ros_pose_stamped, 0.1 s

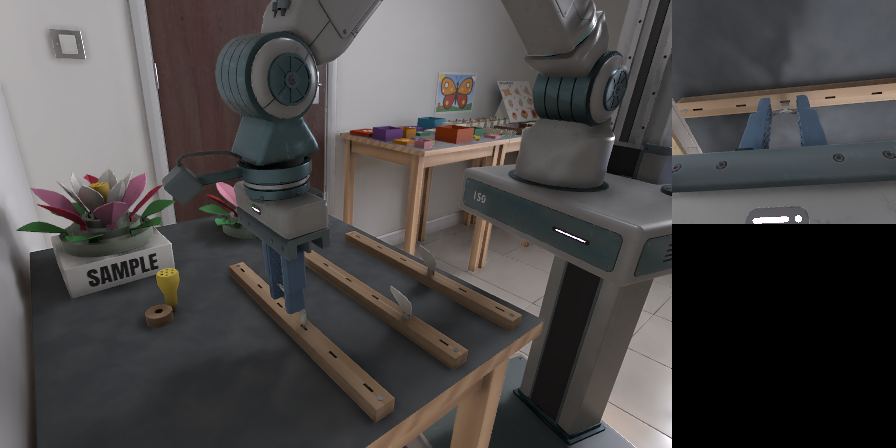R 612 137 850, -6 -2 -100, 26 -97 0, 24. Base. Camera 700 497 1080, -35 -86 -37, -93 36 2
pose: {position: {x: 0.6119, y: 0.1373, z: 0.8505}, orientation: {x: 0.991, y: 0.131, z: -0.031, w: 0.006}}
gripper: {position: 0.0242}
base: {forward: 0.0000, left: 0.0000, turn_left: 0.000}

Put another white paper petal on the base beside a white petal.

pose: {position: {x: 0.6102, y: 0.1228, z: 0.8939}, orientation: {x: 0.996, y: 0.085, z: -0.031, w: 0.005}}
gripper: {position: 0.0214}
